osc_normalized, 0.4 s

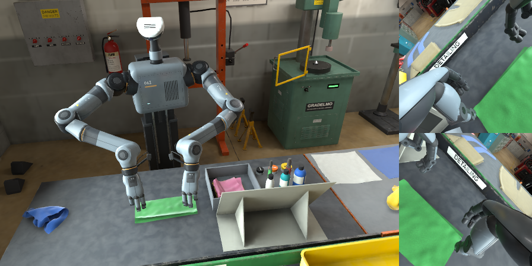R 551 -212 920, -21 -1 -98, 98 1 -21, 43, tips 17 17 124, 26 76 124, 6 76 124, -13 40 67. L 602 -9 921, -20 8 -98, -91 35 22, 43, tips 17 -17 124, 26 -76 125, 6 -76 124, -13 -40 66. Base. Camera 1518 -219 1782, -83 24 -50, 30 95 -4

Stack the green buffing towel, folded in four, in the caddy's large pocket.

[-0.015, 0.007, 0.020, -0.002, -0.009, 0.022, 0.11, 0.000, 0.000, 0.000, 0.000, 0.000, 0.000, 0.000, 0.000, 0.000, 0.000, 0.000, 0.000, -0.012, -0.005, 0.021, -0.003, -0.023, -0.025, 0.11, 0.000, 0.000, 0.000, 0.000, 0.000, 0.000, 0.000, 0.000, 0.000, 0.000, 0.000, 0.000, 0.000, 0.000, 0.000]
